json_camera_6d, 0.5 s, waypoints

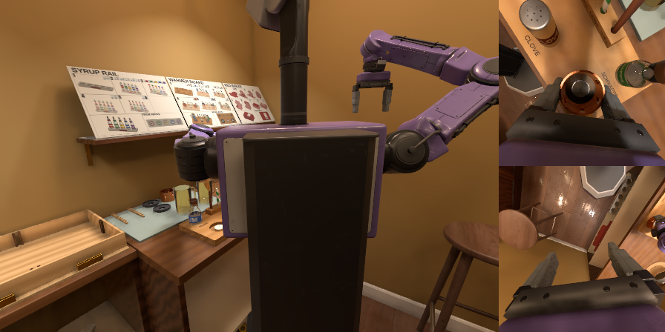R 437 -207 802, 4 97 23, -100 2 8, 94. L 39 138 1006, -36 92 13, -21 -21 96, 71. Base. Camera 428, -4 -97 -23
{"right": {"position": [0.437, -0.207, 0.802], "rotation": [-0.073, 0.234, -0.970, -0.996, 0.024, 0.081], "gripper": 0.094}, "left": {"position": [0.039, 0.138, 1.006], "rotation": [-0.909, -0.320, -0.267, -0.207, -0.211, 0.955], "gripper": 0.071}, "base": [0.000, 0.000, 0.000]}

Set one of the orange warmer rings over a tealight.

{"right": {"position": [0.437, -0.207, 0.801], "rotation": [-0.073, 0.234, -0.969, -0.996, 0.024, 0.080], "gripper": 0.094}, "left": {"position": [0.039, 0.149, 1.009], "rotation": [-0.909, -0.319, -0.268, -0.207, -0.212, 0.955], "gripper": 0.059}, "base": [0.000, 0.000, 0.000]}
